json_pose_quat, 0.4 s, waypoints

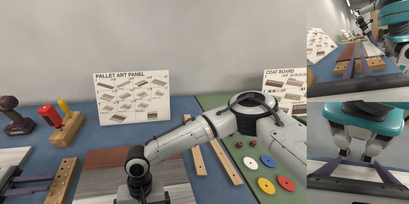R 188 27 18, -44 -6 -89, -12 99 0, 128. L 307 388 59, 14 -98 -14, -99 -14 -1, 22. Base. Head 0 40. Camera 155 0 576, 77 0 -64, 0 -100 0
{"right": {"position": [0.188, 0.027, 0.018], "rotation": [0.230, 0.059, -0.971, 0.015], "gripper": 0.128}, "left": {"position": [0.307, 0.388, 0.059], "rotation": [0.427, 0.570, -0.495, 0.498], "gripper": 0.022}, "base": [0.000, 0.000, 0.000], "head": [-0.001, 0.699]}

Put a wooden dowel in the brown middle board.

{"left": {"position": [0.308, 0.380, 0.043], "rotation": [0.426, 0.570, -0.496, 0.497]}, "head": [-0.002, 0.699]}
